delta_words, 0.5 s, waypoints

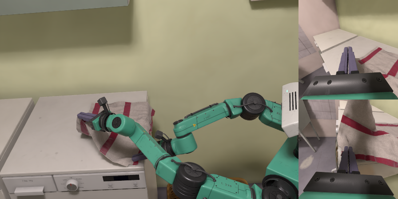R -132 928 963, -90 41 16, 18 0 98, 2. L -325 740 1020, -77 21 60, 61 0 79, 2. Camera 1799, -5 56 83, 100 8 0

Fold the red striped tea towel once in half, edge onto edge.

R right 11 up 17 away 15 cw 1 open 1 L right 1 up 1 tipaway 0 close 2
